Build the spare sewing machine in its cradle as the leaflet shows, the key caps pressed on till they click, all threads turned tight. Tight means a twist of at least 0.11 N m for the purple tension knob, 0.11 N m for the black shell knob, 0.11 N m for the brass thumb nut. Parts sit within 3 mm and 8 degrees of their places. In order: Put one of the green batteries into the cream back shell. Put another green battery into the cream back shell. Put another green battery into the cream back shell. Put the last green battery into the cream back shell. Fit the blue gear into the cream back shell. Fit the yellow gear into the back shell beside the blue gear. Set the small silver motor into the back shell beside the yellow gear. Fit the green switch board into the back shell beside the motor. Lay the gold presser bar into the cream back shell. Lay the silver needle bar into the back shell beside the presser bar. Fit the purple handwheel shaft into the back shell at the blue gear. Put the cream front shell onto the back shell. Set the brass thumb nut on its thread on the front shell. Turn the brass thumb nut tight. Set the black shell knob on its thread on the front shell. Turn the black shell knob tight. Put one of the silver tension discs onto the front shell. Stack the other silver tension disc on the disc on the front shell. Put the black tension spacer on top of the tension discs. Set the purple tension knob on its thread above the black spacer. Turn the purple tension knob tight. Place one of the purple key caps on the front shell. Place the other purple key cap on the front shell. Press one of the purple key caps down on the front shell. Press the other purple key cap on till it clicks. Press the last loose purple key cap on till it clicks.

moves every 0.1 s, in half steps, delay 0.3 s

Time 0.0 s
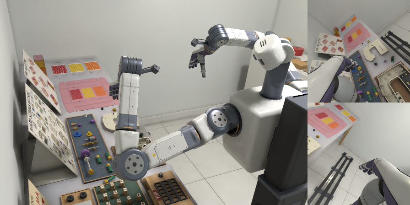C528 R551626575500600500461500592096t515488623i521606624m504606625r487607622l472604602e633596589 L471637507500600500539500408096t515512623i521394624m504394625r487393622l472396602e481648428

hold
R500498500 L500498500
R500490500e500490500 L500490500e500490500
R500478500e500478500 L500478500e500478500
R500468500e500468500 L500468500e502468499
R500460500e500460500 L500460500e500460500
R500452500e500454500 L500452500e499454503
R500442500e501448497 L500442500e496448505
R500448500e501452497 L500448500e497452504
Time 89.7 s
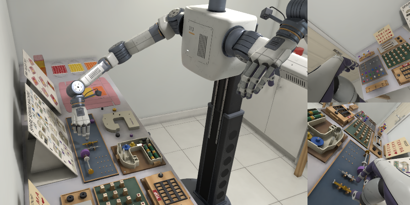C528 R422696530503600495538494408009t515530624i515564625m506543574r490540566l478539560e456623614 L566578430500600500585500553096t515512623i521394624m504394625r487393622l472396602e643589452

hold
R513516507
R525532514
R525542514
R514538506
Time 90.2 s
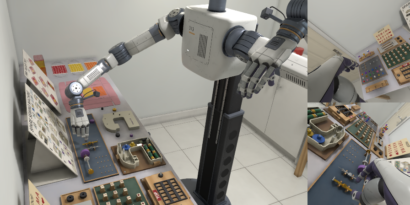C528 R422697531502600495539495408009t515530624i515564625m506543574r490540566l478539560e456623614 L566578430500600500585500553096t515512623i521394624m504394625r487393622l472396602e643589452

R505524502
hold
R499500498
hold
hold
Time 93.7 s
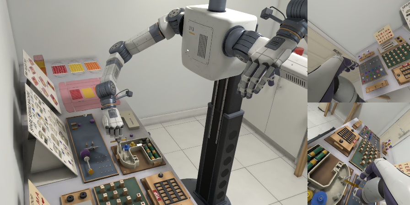C528 R468685509503600491539491408000t515536624i516556625m506545563r490542556l478541551e457624614 L566578430500600500585500553096t515512623i521394624m504394625r487393622l472396602e643589452

R542554476
R519546488
R505528497
hold
hold
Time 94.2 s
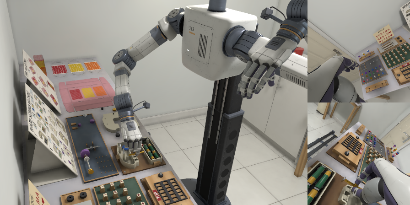C528 R483695500504599490538489408000t515536624i516556625m506545563r490542556l478541551e462631606 L567578430500600500585500553096t515512623i521394624m504394625r487393622l472396602e643589452

hold
hold
hold
R498500501
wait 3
R500500500501500497500
R498502501502502495500
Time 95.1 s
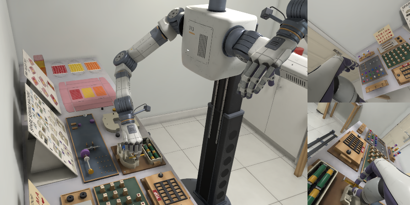C528 R483696500504599489538489408000t515536624i516556625m506545563r490542556l478541551e463632606 L567578430500600500585500553096t515512623i521394624m504394625r487393622l472396602e643589452

R498506501502502495500
R500510500
R502512499
R500514500
R500514500
R500512500
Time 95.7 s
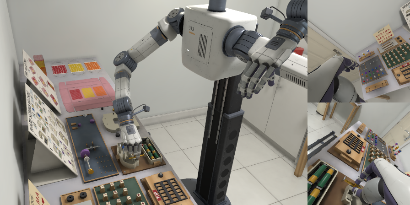C528 R483697501507599490537488408000t515536624i516556625m506545563r490542556l478541551e463633605 L566578430500600500585500553096t515512623i521394624m504394625r487393622l472396602e643589452

hold
hold
hold
Rt501507498i501493498r499501500l500501500
R500498500t500502499i500498499r500501500l500501500
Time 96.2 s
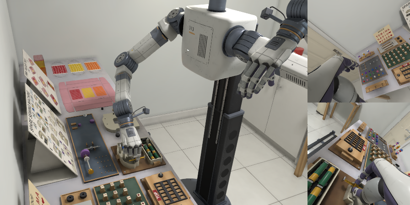C528 R483700501507599490537488408000t515536624i516556625m506545563r490542556l478541551e464633605 L566578430500600500585500553096t515512623i521394624m504394625r487393622l472396602e643589452

R500496500t500499500i500501500r500499500l500499500
R500494500t500497500i500503500r500499500l500499500
R500488500t500497500
R500484500
R500486500i499502500m500500502r500500502l501500501
